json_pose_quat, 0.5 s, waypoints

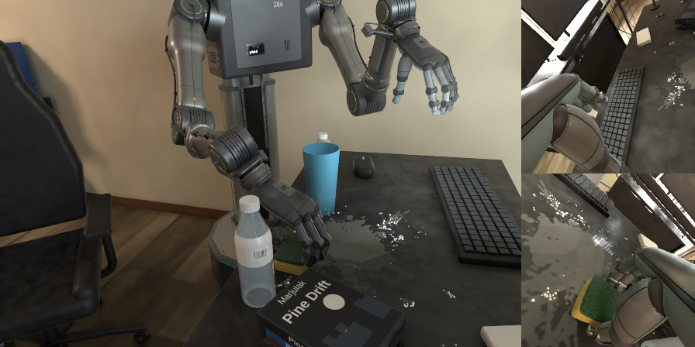R 825 -277 21, 11 -2 -99, 74 67 7, 54, tips 19 19 149, 25 91 149, 5 91 149, -15 87 145, -33 88 130. L 695 138 232, 0 0 -100, -100 0 0, 114, tips 18 13 147, 25 -124 148, 5 -124 149, -15 -125 145, -33 -123 122. Camera 1369 -561 471, -85 34 -41, 40 91 -8
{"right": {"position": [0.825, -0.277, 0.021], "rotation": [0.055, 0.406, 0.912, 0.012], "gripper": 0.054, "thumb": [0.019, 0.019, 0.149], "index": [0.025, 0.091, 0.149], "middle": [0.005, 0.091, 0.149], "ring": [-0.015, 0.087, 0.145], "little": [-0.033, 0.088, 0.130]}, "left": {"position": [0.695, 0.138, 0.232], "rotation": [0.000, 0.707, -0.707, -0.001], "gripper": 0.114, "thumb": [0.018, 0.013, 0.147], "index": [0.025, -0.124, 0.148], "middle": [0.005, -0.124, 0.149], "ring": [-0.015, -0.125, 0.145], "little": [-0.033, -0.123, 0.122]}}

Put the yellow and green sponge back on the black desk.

{"right": {"position": [0.847, -0.297, 0.021], "rotation": [0.069, 0.584, 0.809, -0.004], "gripper": 0.040, "thumb": [0.018, 0.023, 0.148], "index": [0.025, 0.090, 0.149], "middle": [0.005, 0.090, 0.149], "ring": [-0.015, 0.085, 0.145]}, "left": {"position": [0.695, 0.139, 0.231]}}
